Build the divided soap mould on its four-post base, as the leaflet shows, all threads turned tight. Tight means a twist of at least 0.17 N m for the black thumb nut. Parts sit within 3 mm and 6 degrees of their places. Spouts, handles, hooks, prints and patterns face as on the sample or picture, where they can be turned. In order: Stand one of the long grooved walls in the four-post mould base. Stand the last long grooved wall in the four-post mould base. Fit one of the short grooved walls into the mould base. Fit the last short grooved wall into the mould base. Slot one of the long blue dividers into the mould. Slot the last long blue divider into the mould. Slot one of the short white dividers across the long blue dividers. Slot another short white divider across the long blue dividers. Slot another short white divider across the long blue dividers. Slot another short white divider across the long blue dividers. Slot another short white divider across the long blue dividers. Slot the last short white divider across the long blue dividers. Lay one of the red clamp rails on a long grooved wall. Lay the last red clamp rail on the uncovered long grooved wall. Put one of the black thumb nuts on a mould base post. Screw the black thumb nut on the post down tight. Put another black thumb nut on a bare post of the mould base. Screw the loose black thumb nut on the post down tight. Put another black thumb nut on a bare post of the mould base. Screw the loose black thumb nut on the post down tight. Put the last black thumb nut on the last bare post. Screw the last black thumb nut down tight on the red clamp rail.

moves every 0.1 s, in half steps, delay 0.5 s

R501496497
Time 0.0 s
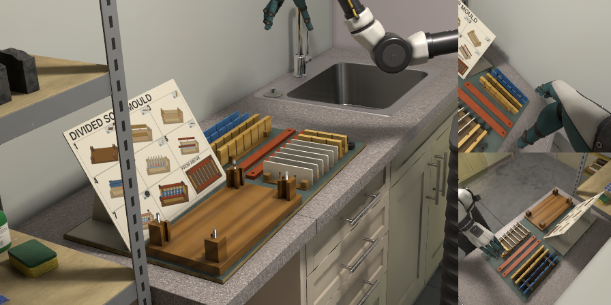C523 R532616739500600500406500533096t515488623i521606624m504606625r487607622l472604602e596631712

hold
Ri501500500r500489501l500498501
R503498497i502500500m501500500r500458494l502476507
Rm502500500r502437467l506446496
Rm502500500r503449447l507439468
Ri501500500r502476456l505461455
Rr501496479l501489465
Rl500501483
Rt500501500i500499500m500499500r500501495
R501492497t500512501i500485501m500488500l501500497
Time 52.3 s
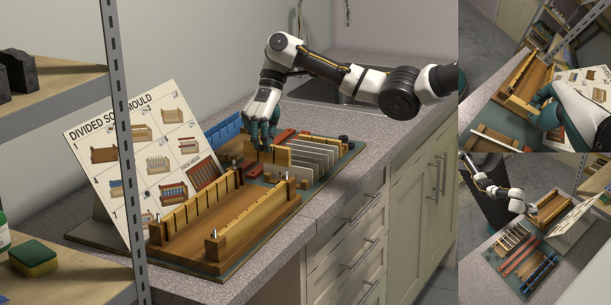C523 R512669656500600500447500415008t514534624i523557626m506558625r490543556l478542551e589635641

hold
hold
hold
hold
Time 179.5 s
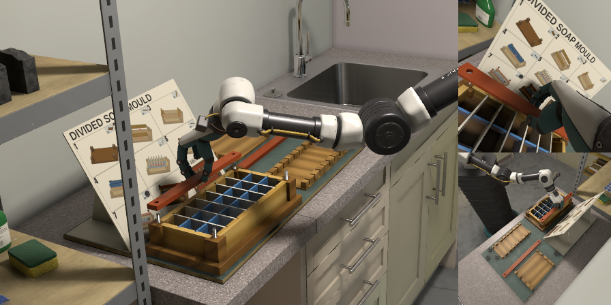C523 R471672624498600501417498555022t514529624i524565625m506566625r490543556l478542551e571639602

R502508499
R504510498
R504510498
R504512498498500501500
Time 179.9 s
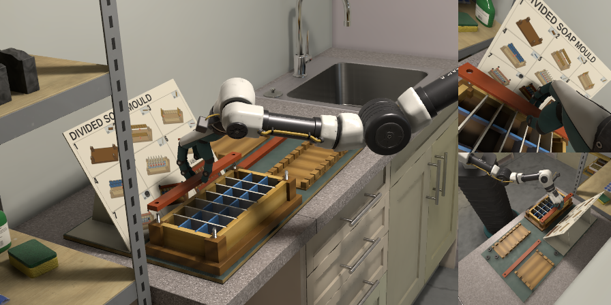C523 R471672624498600501417498555022t514529624i524565625m506566625r490543556l478542551e571639602

R504514498
R504516498498500501500
hold
hold
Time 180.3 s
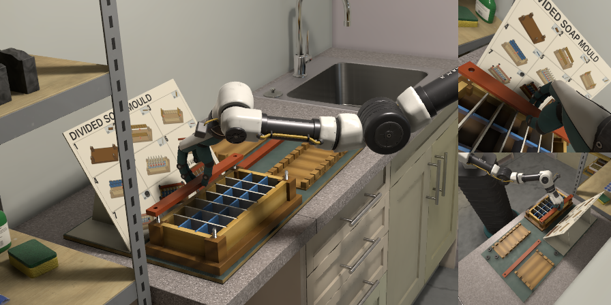C523 R471674624500600503417499555022t515528624i524565625m506565625r490543556l478542551e571638602

R504508498
R504502498
R504494498
R505484498
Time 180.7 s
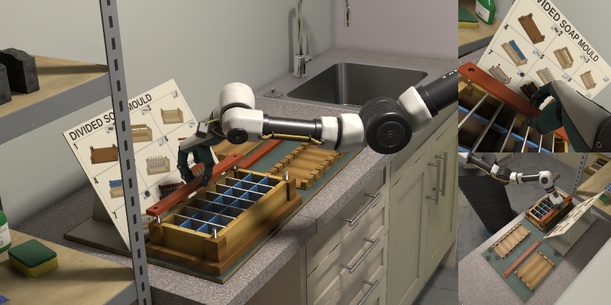C523 R471674624499600502417498555022t515528624i524565625m506565624r490543556l478542551e571639602

R505478498
R505476498
R504482498
hold
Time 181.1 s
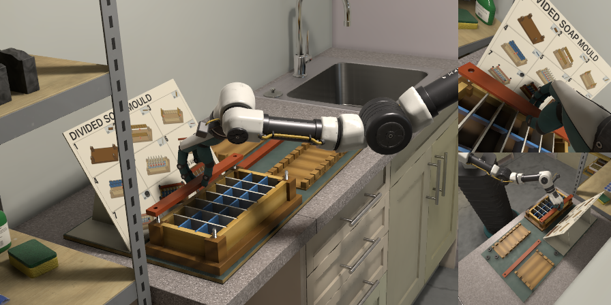C523 R471674624498600502417498555022t515528624i524565625m506565624r490543556l478542551e571639602

hold
hold
R502498499500496500500
R503500501499494498500
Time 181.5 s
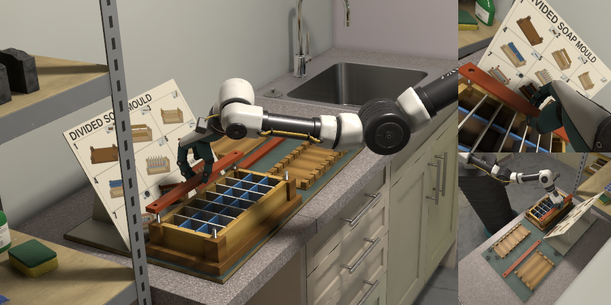C523 R471672624499600501417498555022t515528624i524565625m506565625r490543556l478542551e571639602

R504504500
R504504498502498499500
R503506497
R503508497
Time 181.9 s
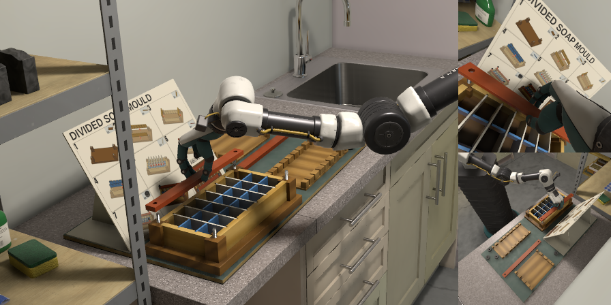C523 R471671624499600502416498555022t515528624i524565625m506565625r490543556l478542551e571638602

R503508497
R504508498
R504504498
R505500498500502500500
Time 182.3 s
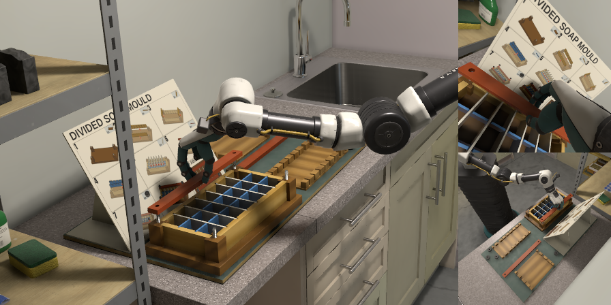C523 R471673625500600502415499553022t515528624i524565625m506565625r490543556l478542551e571639603

R504498498t500516496
R502498499500500500500
R500496500500498500500
R500496500498496501500
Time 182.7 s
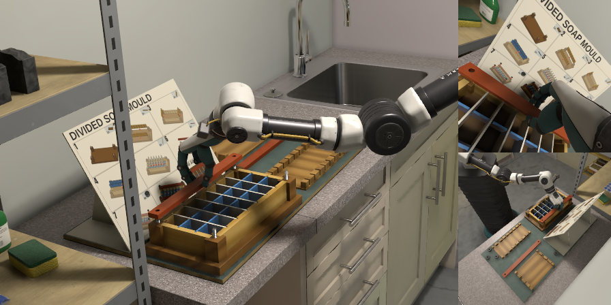C523 R471675625500600502415499552022t515528624i524565625m506565625r490543556l478542551e572639603

R502500499499498503500
R504502498499500503500
R505502498498502501500
hold
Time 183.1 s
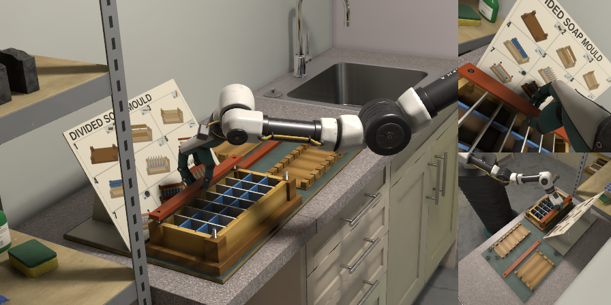C523 R471676625500600502415499553022t515528624i524565625m506565625r490543556l478542551e572639603

hold
hold
R502502499
R502506499497500499500
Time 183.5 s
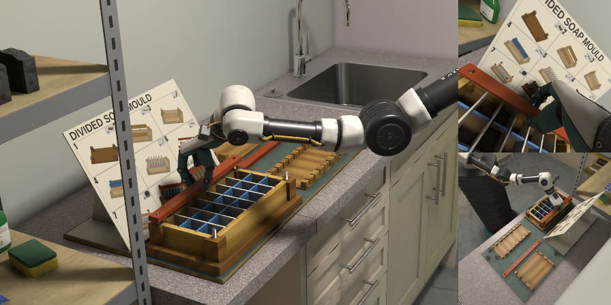C523 R471677625499600501415499552022t515528624i524565625m506565625r490543556l478542551e572640603

R502510499
R502506499t501512497i499494499m499495498
R504506498t500504499i500498499m500498499
Rt500499500i500501500m500501500
